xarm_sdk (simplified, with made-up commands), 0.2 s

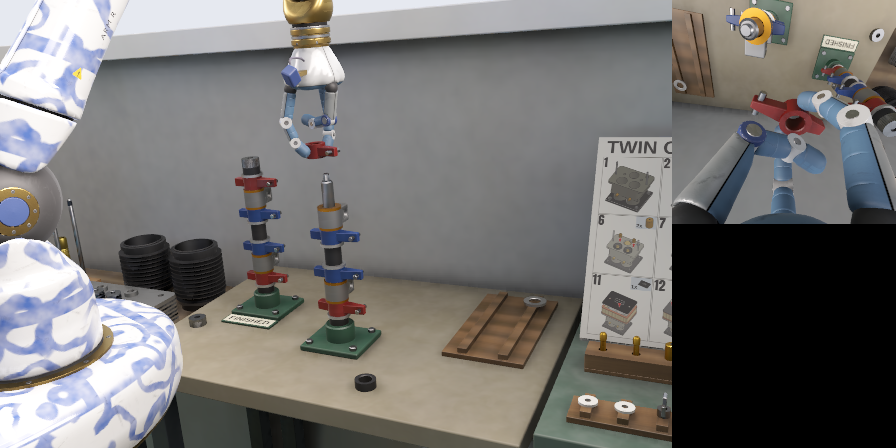R 556 56 1083, 0 1 -100, 7 100 1, 35, tips 0 28 102, 22 11 149, -21 11 149. Base. Camera -173 -727 1268, 66 69 -28, 70 -71 -9
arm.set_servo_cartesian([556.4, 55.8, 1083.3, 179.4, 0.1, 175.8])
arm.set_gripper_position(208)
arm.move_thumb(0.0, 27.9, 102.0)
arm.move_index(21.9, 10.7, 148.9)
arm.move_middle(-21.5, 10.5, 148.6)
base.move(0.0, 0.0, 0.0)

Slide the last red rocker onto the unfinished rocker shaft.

arm.set_servo_cartesian([534.7, 21.4, 1090.1, 176.5, -0.5, 184.3])
arm.set_gripper_position(120)
arm.move_thumb(0.0, 28.5, 102.8)
arm.move_index(15.4, 9.7, 147.1)
arm.move_middle(-14.8, 9.8, 146.5)
base.move(0.1, 0.1, 0.0)
